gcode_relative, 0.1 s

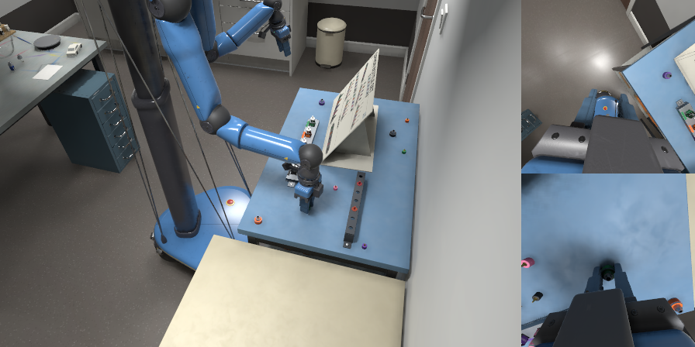R 448 -376 66, 0 0 -100, -51 -86 0, 24. L 377 378 229, 22 12 -97, 48 -88 0, 40. Base. Camera 370 -1219 1067, -6 70 -71, 100 4 -4

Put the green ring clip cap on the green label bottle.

T1 G91 G1 X-0.3 Y0.4 Z5.1 A0.0 B0.0 C0.0 S0.1
